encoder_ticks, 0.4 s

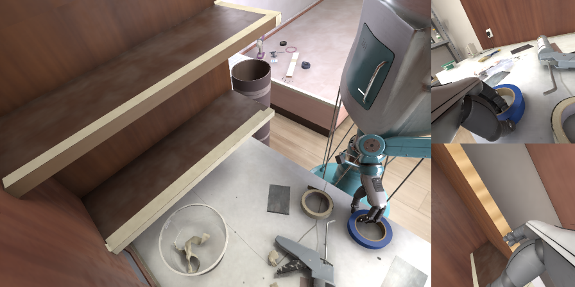R joints 101 43 -29 104 -94 77 -83, 440 -126 756, 10 95 -28, 100 -9 3, 96, tips 15 -12 123, 21 106 124, 4 106 125. L joints -34 7 -16 121 128 94 -46, 183 336 18, 31 23 -92, 31 -94 -13, 11, tips 15 -34 124, 21 -62 125, 4 -60 125. Torso joints 359. Camera 502 651 777, 14 -65 -75, -99 -3 -16
3198,2532,1713,3233,984,2925,1108,96,15,-12,123,21,106,124,4,106,125,1661,2131,1871,3426,3509,3118,1519,11,15,-34,124,21,-62,125,4,-60,125,359

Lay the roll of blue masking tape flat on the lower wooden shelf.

3202,2530,1712,3228,985,2926,1107,96,15,-12,123,21,106,124,4,106,125,1660,2131,1871,3430,3508,3121,1516,0,17,-55,116,20,-49,120,4,-52,121,359
